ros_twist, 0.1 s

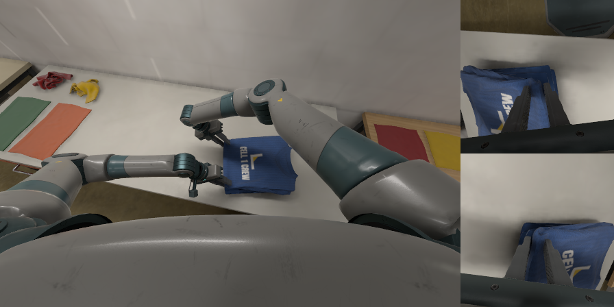R 565 27 900, 2 -53 -85, 2 -85 53, 26. L 348 20 900, 2 -53 -84, -2 84 -54, 26. Base. Head 0 62. Camera 120 2 1626, 47 0 -88, 0 -100 0

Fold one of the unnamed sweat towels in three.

right_twist: {linear: {x: 0.002, y: 0.030, z: 0.010}, angular: {x: 0.00, y: 0.00, z: 0.00}}
right_gripper: {position: 0.026}
left_twist: {linear: {x: 0.001, y: 0.030, z: 0.010}, angular: {x: 0.00, y: 0.00, z: 0.00}}
left_gripper: {position: 0.026}
cmd_vel: {linear: {x: 0.000, y: 0.000}, angular: {z: 0.00}}
head: {pan: 0.00, tilt: 0.00}
